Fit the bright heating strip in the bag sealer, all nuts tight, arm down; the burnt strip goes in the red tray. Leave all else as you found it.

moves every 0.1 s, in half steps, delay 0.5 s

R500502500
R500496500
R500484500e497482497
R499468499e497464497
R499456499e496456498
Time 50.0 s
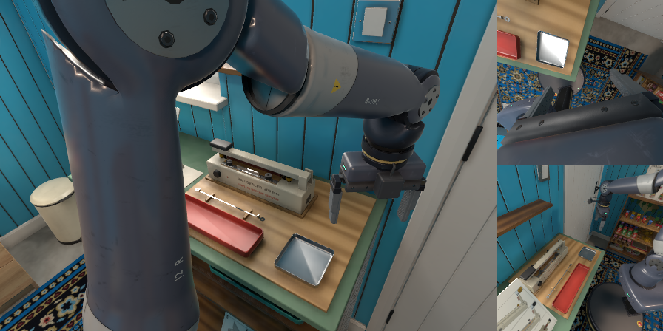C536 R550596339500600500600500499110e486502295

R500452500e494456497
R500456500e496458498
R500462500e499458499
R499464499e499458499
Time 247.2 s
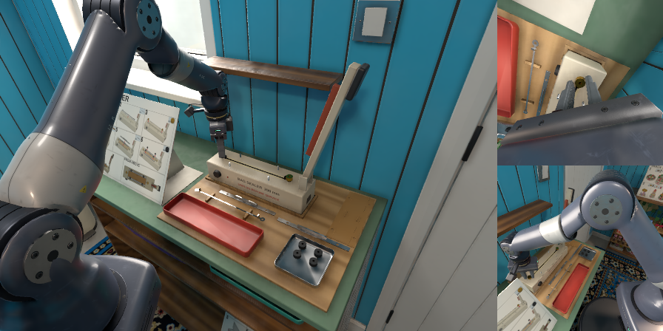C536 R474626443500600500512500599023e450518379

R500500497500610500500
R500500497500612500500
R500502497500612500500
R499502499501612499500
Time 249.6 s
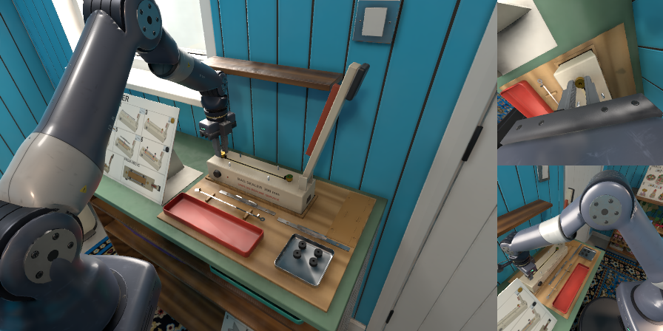C536 R473626443500600500551500586019e450518379

R501500499500396500500
R501500499500436500500
hold
hold
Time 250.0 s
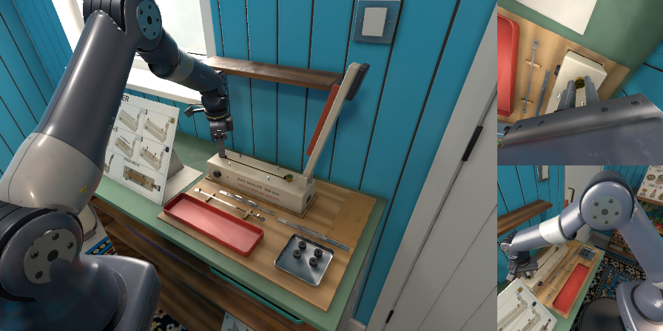C536 R473626443500600500469500595019e450518379

hold
R501500499500518500510
R501500499500540500505
R501500499501570499500
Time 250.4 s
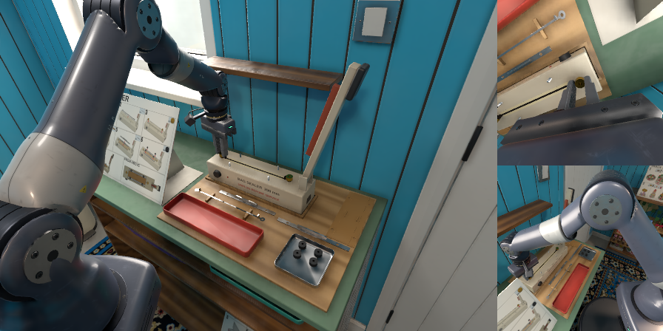C536 R473626443500600500427500568019e450518379

R499502499501598499500
R497502497500608500500
R500502497500612500500
R501502499500612500500
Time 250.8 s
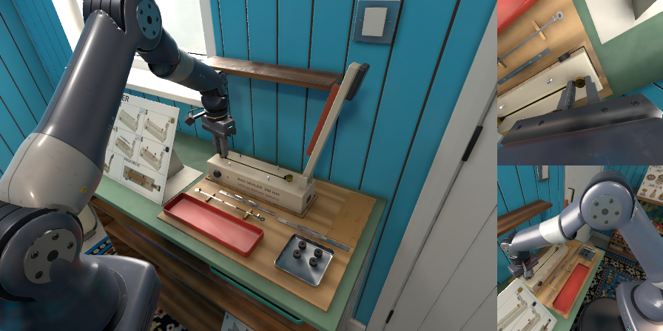C536 R474626443500600500438500578029e450518379

R499500499501612501500
R499500499501610501500
R500500497500610500500
R500502497500610500500
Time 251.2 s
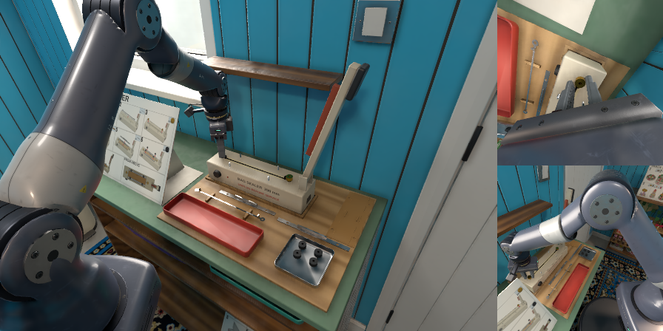C536 R474626443501600500512500599024e450518379

R499502499500610500500
R499502499500612500500
R501500499500610500500
R501500499501610501500
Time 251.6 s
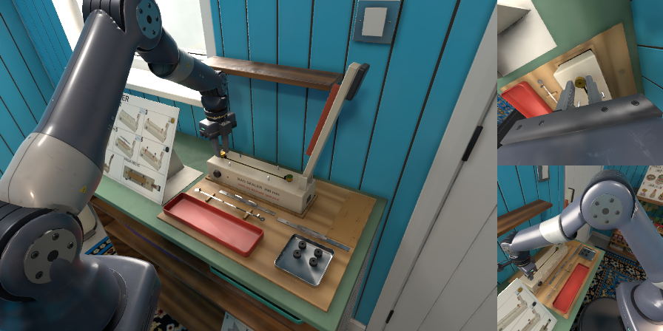C536 R474626443500600500583500556024e450517379

R500502497501604501500
R500502497500564500500
R499500499500520500500
hold
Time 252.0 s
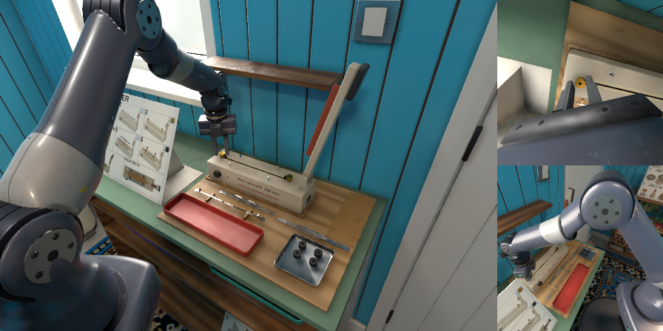C536 R473626443500600500597500475024e450518379

R499500499500500500500
hold
R501502499500496500492
R501502499500482500500
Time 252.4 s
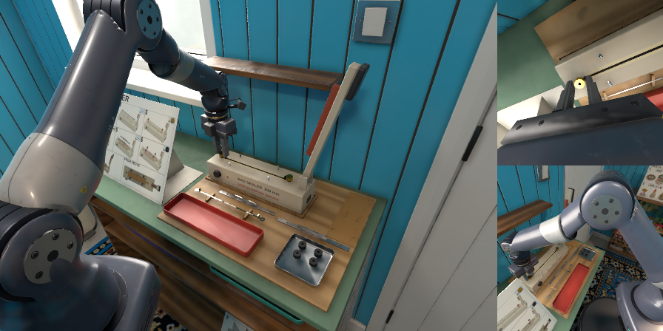C536 R473626443500600500573500432024e450518379

R500502497500462500500
R500500497500430500500
R499500499500402500500
R500500500500392500500
R501502499500390500500
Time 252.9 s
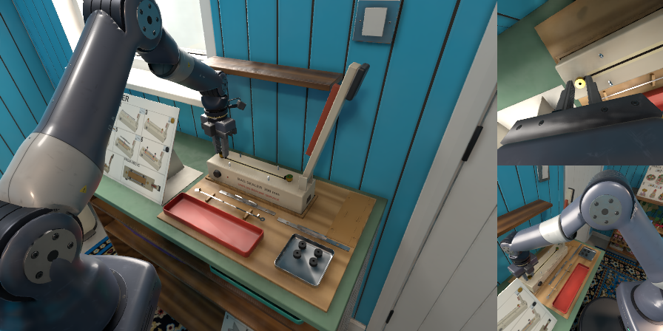C536 R474626443500600500577500436024e450518379

R501502499500388500500
R501502499500390500497
R501502499500388500500
R501502499501388499500
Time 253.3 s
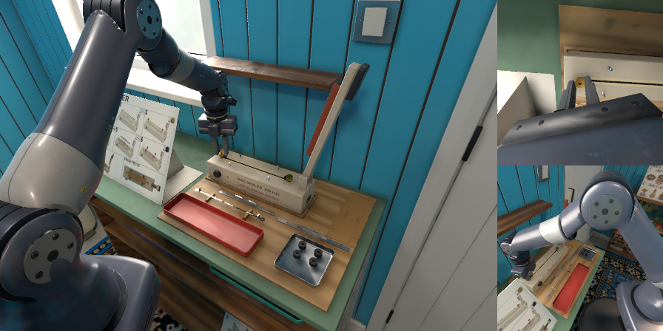C536 R473626443500600499600500497019e450518379

R501502499501388499500
R501502499500390500500
R501502499500390500500
R501502499500388500500
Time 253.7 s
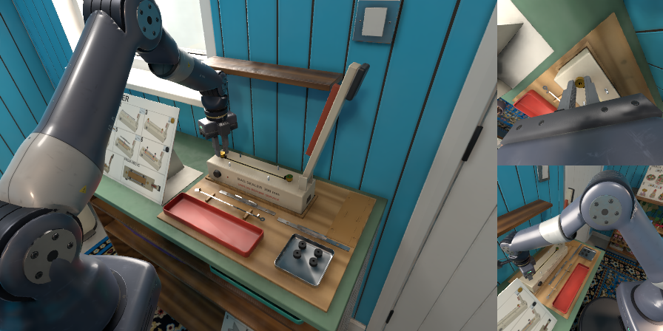C536 R473626443500600499568501573019e450518379

R500502497500390500500
R500502497501396499500
R500502497501434499500
R500502497500478500500
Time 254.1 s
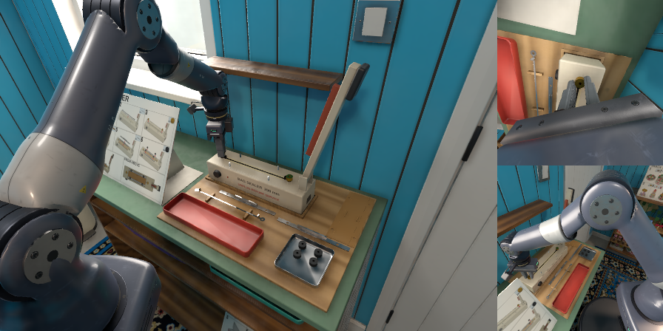C536 R473626443500600500489500599019e450518379

hold
hold
R501502499500518500505
R501502499500540500500
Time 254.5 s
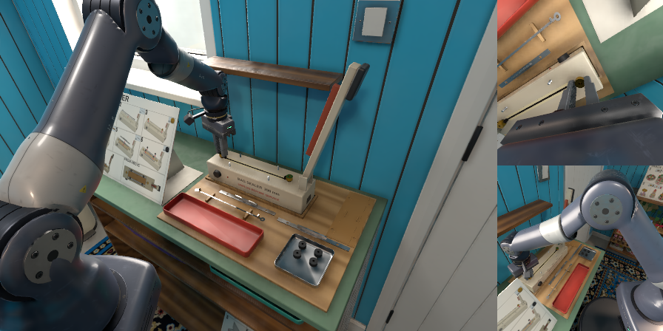C536 R473626443500600500428500569018e450517379

R501500499500572500500
R499500499500598500500
R499500499500608500500
R499502499500610500500
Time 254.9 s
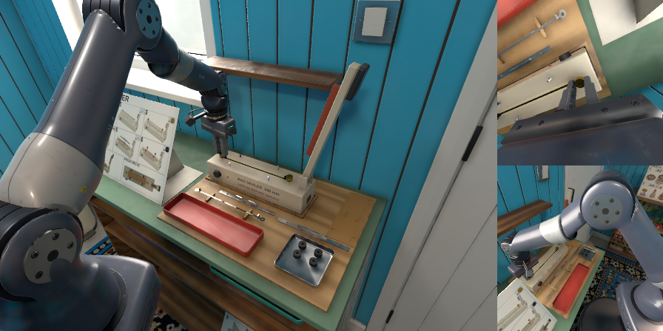C536 R473626443500600500430500572021e450518379

R500502497500612500500
R500500497500614500500
R500500500500610500500
R500500500500612500500
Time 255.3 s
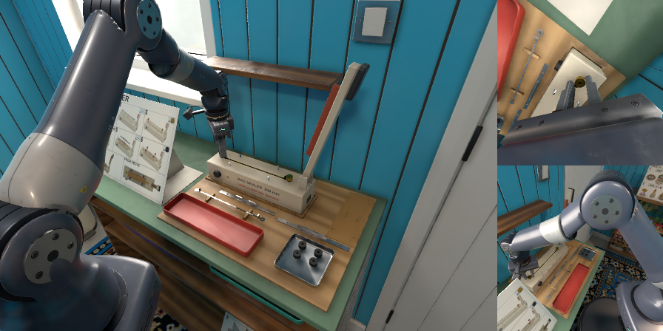C536 R473626443500600500491500600023e450518379

R500502497500612500500
R500502497500610500500
R499502499500610500500
R499502499500612500500
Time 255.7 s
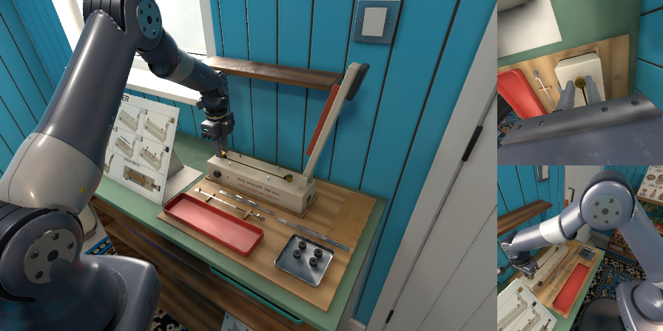C536 R474626443500600500568500573023e450518379

R500500497500612500500
R501500499500604500500
R501500499501564499500
R499502499
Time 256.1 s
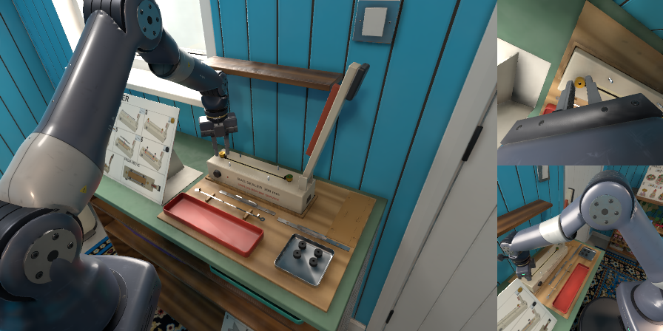C536 R473626443500600499600500496023e450518379

hold
hold
R500500497501482501492
R500500497501460501500
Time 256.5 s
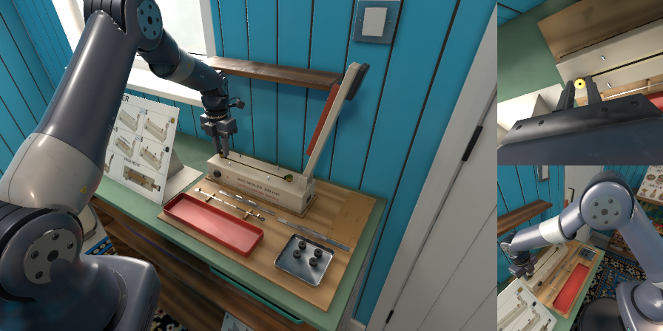C536 R474626443500600500574500432023e450518379

R501500499500430500500
R501500499499402499500
R501500499500390500500
R501500499500390500500
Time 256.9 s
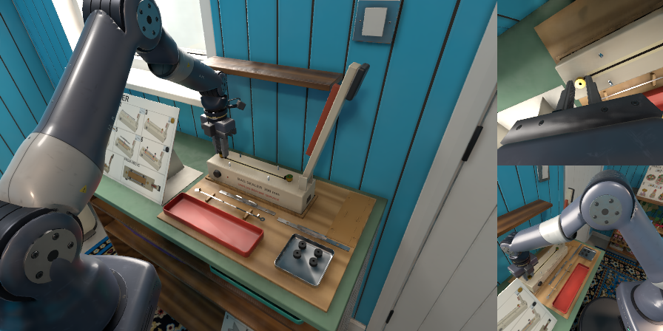C536 R473626443500600500577500436019e450517379

R501500499500388500500
R501500499501388499500
R501500499501390499500
R501500499500390500500
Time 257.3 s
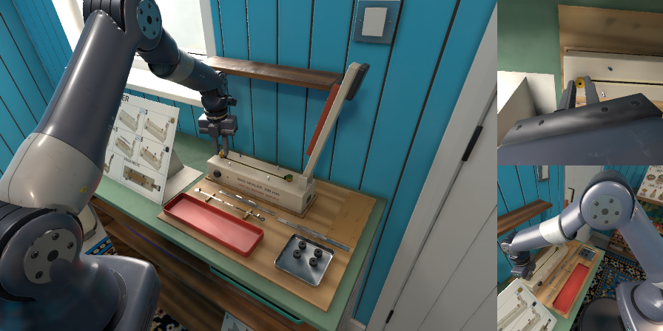C536 R473626443500600500600500497019e450518379

R501500499500390500500
R501500499501388499500
R501500499501388499500
R501500499501390499500
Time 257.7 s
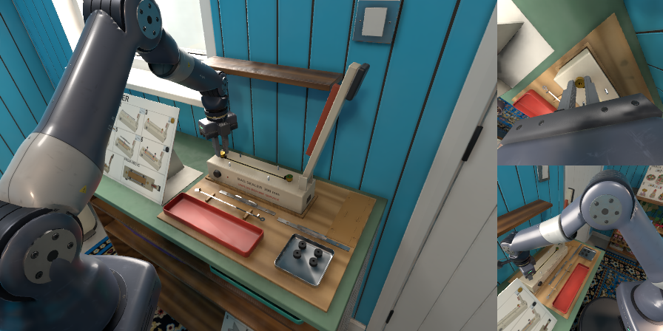C536 R473626443500600500568500574019e450518379

R500500497500388500500
R500502497500396500500
R500502497500436500500
hold
